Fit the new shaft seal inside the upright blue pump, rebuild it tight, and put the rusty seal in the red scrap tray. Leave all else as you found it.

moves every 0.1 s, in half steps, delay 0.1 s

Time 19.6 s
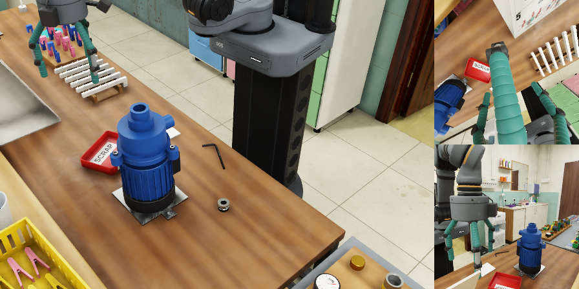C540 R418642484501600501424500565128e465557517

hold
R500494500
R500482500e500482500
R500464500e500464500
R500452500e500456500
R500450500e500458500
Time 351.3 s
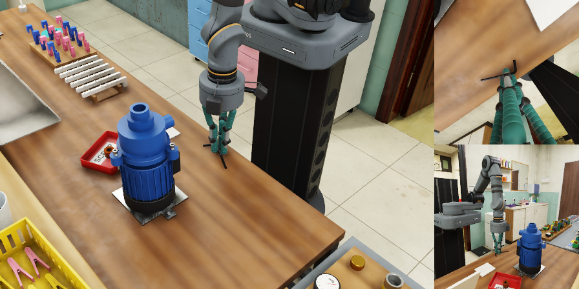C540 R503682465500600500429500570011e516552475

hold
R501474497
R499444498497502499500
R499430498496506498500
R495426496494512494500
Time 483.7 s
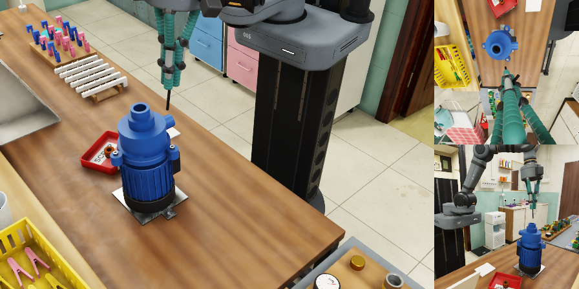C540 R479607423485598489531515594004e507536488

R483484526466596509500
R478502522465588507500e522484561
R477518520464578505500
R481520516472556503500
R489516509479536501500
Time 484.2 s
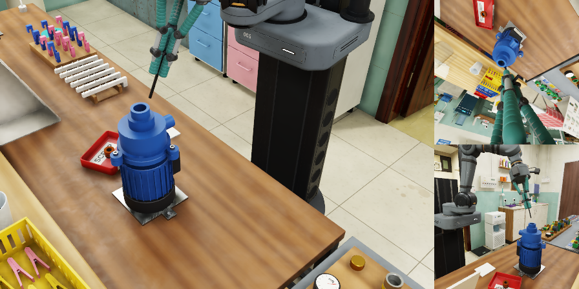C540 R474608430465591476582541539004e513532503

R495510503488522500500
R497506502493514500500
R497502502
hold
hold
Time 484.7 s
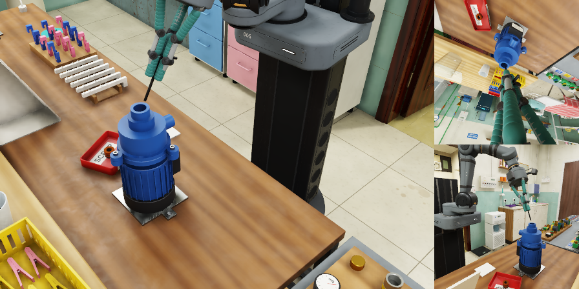C540 R473610430463589475586544526004e514531505

hold
R493516497501500502500
R486530497
R484534493
R486530492
R490524494
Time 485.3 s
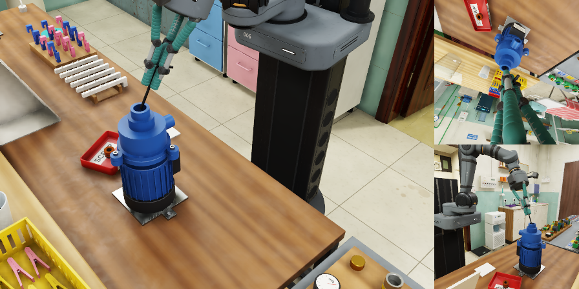C540 R470616429462589475586544527004e512532501

R493516497500500500528
hold
hold
R500500500
hold
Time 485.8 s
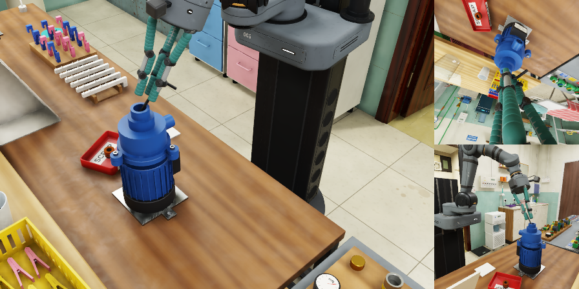C540 R469618428462589475586544527023e512532500

hold
hold
hold
R512468509
R525440518498502497500
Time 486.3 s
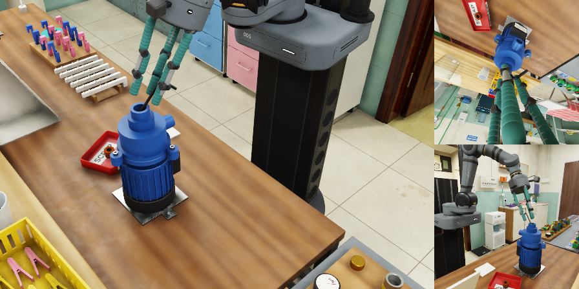C540 R470616429462589476586544526034e513532501

R531436528486502480500
R527448533475502461500
R509476527466500450500
R498502515460496449500
R492514510459494450500e431500564
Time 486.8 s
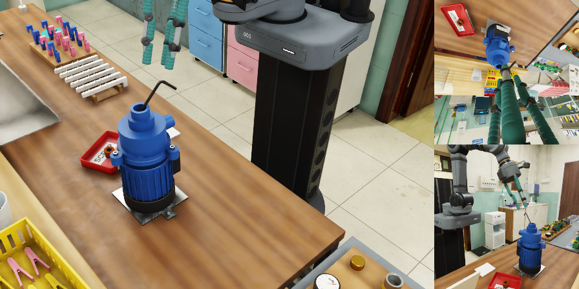C540 R475607436492588454597518518034e507531521

R486518508459492455500
R480520510458492460500
R481522507456492461500e413520519
R480526505453490456500e391540504
R475528508446490453500e372564485
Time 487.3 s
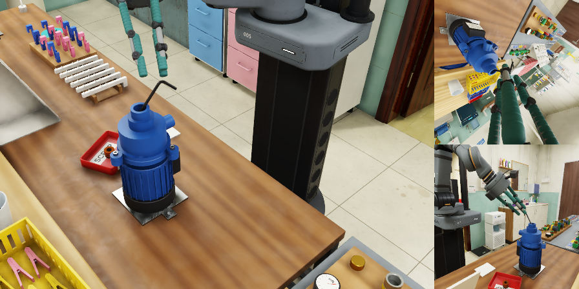C540 R472613437529560426596486526034e484535528

R470528508444490452500e360588467
R471528506444490452500e353614452
R473526502448492456500e371626451
R486518492463496469500e420602459
R501510486478498483500
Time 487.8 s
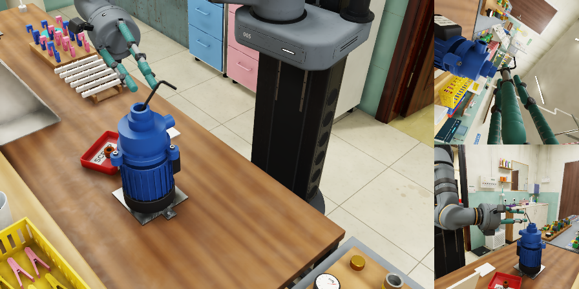C540 R465619438549505413583466545034e451563517

R510504485
R508502490499500498500
R502500496
hold
hold
hold
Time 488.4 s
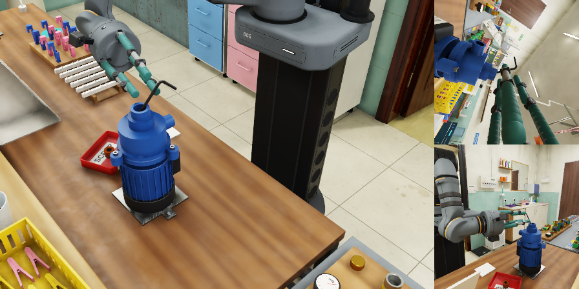C540 R466620436550500413581465546034e450566514

R510496489
R519492477499500498500
R521494473
R516498476
R506500487
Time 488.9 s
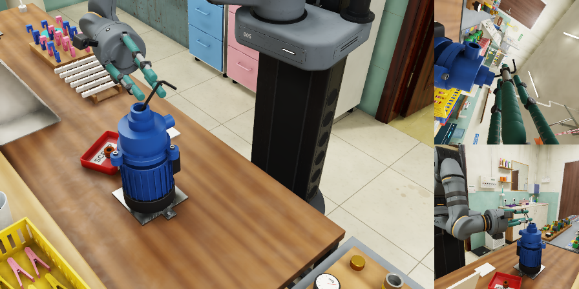C540 R470619430550500413581465547034e453565510

R502500496
hold
R500500500500500500466
hold
hold
hold
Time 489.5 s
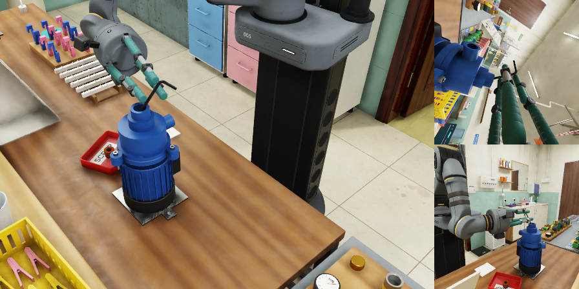C540 R471619430550500413581465547025e453565509

hold
hold
hold
hold
hold
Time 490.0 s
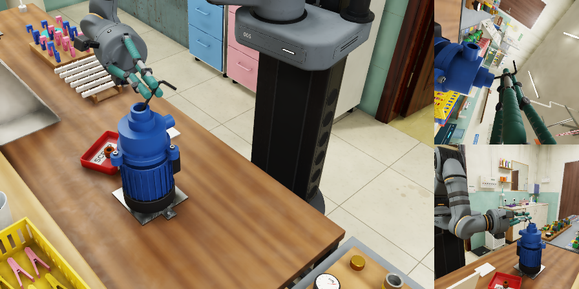C540 R471619430550500413581465547011e453565509

hold
hold
hold
R514480508
R529458518
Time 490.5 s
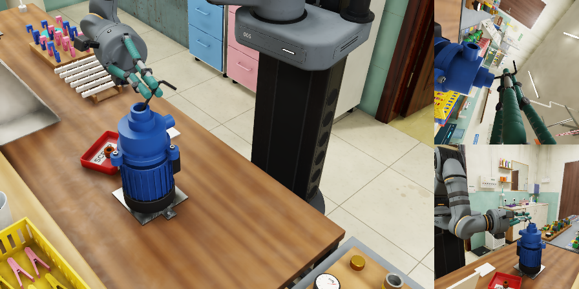C540 R471618430550500413581465547010e454563510

R537444522
R537446522500498507500
R534474522504494537500
R532502527508490568500
R529522529509486581500
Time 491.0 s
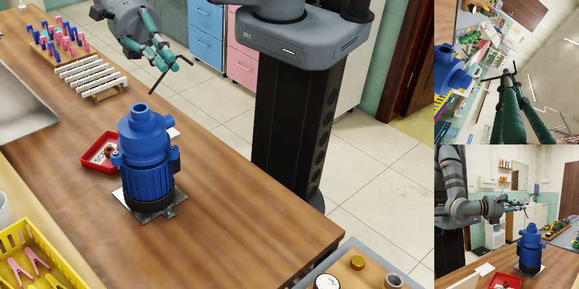C540 R480608436550512414586481547010e468546520

R526532529509480585500
R525536527513472585500
R525538530514468582500
R523540531516462579500
R523544531517454576500
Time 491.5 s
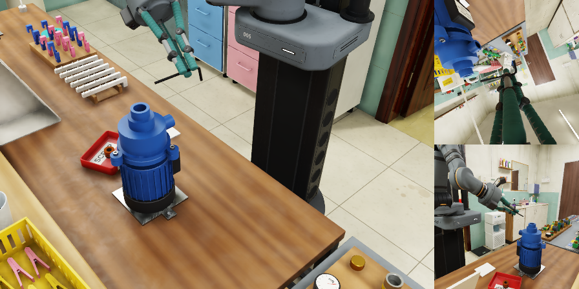C540 R488617445541557429563539568010e488534529

R525554530521448571500
R526566531523446566500
R527580533524440560500
R529590537527438554500
R529598534529442545500
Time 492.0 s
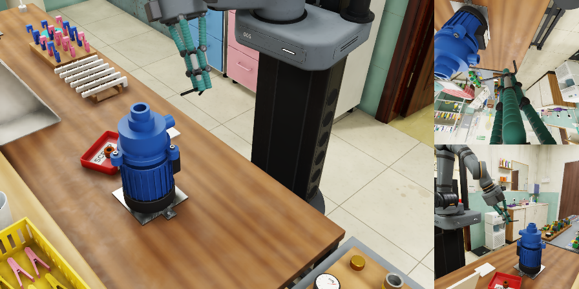C540 R495635454523589462490541590010e497532522

R527602530529446537500e508516412
R527606530530448531500e509526397
R526602531527452526500e518536394
R520596525523460519500e522542396
R516588519517470513500
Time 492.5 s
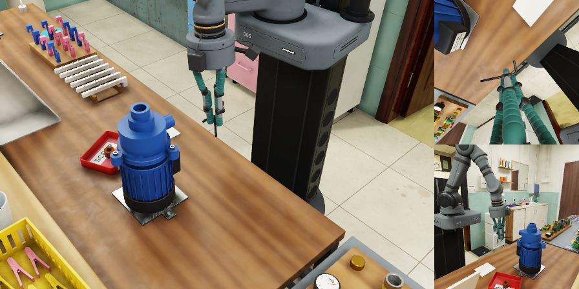C540 R501663462504600494438507578010e501540494

R508576509509484507500
R503564505
R499546503500500500500
R498528501500500500520
R500514500
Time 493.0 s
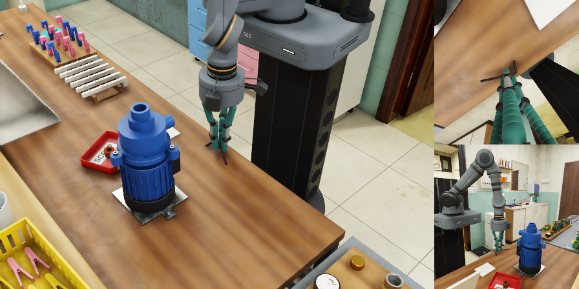C540 R503681464500600501430499571010e503550480

hold
hold
hold
hold
hold
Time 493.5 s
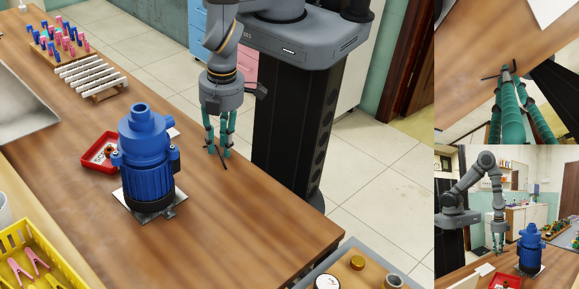C540 R503682464500600500430500571030e503551479

hold
R500466500
R500432500500500500540
R501414502
R499406503
R500400500
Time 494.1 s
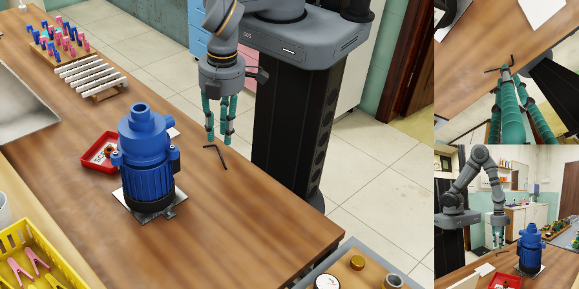C540 R503667464500600500430500571037e503539494

R500398500
R501414502
R499438503
R500468500
hold
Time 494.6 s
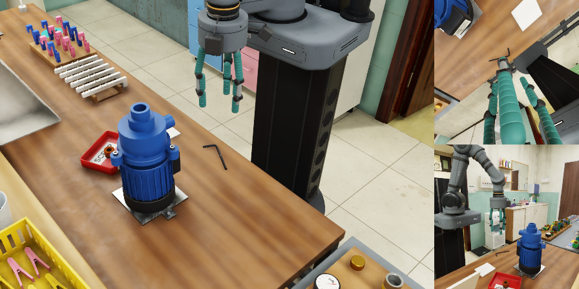C540 R503645464500600500430500571070e504533510

hold
hold
hold
hold
hold
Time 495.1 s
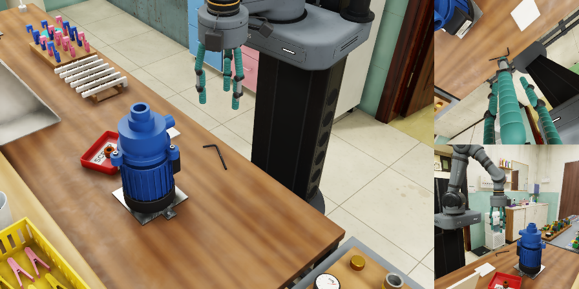C540 R503644464500600500430500571070e504533509

hold
hold
hold
hold
hold
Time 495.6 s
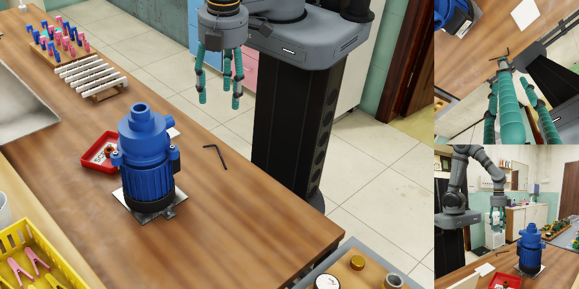C540 R503644464500600500430500571070e504533509

done
